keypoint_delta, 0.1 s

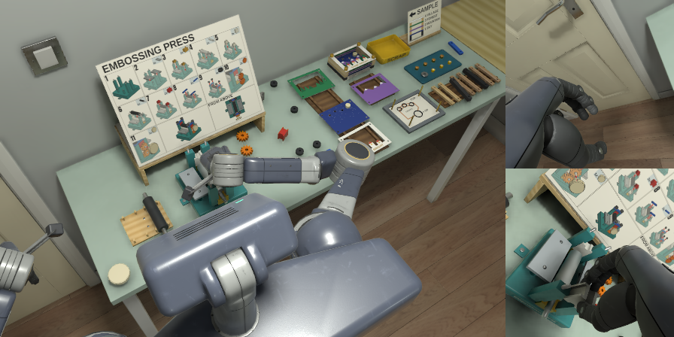R -89 980 683, 18 97 15, -53 -4 85, 15, tips 15 32 124, 23 63 125, 7 63 125, -10 43 56, -22 42 51. L -495 922 391, 0 100 0, 78 0 -63, 37, tips 15 -20 124, 24 -72 125, 6 -73 125, -10 -40 66, -21 -39 59. Base. Camera 1124, 0 81 59, 100 0 0

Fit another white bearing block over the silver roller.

R499503501493498512508500487t501518494i500491497m500490496r500499500l501499501 L500500500497500503504500497t500500500i500500500m500500500r500500500l500500500 B500500500
